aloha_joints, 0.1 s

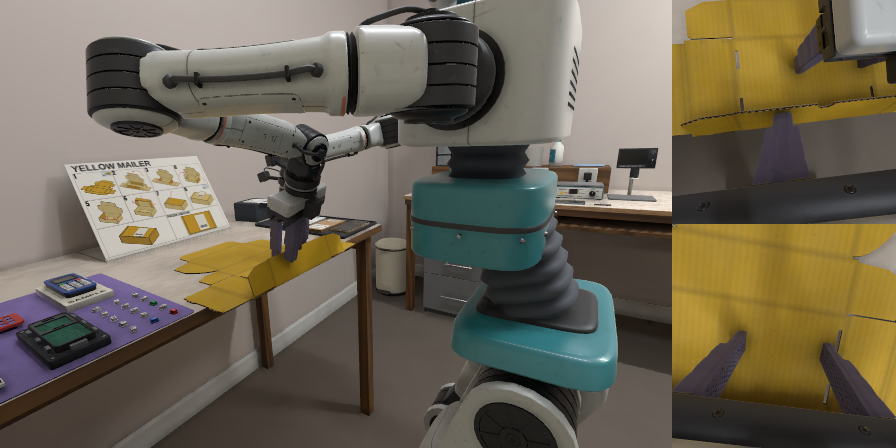R joints 82 9 -96 79 -104 78 -111, 506 4 16, 14 1 -99, 6 -100 0, 90. L joints 90 39 -106 129 -124 70 -77, 416 90 58, 38 -15 -91, 6 -98 19, 0. Torso joints 341. Base. Camera -99 615 300, 58 -78 -23, -81 -59 -4
[1.572, 0.684, -1.845, 2.246, -2.162, 1.227, -1.345, 0.00, 1.429, 0.162, -1.680, 1.384, -1.819, 1.363, -1.937, 0.70, 0.341, 0.000, 0.000, 0.000]

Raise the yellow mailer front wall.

[1.534, 0.730, -1.850, 2.181, -2.190, 1.120, -1.411, 0.00, 1.410, 0.161, -1.692, 1.373, -1.827, 1.344, -1.951, 0.70, 0.340, 0.000, 0.000, 0.000]
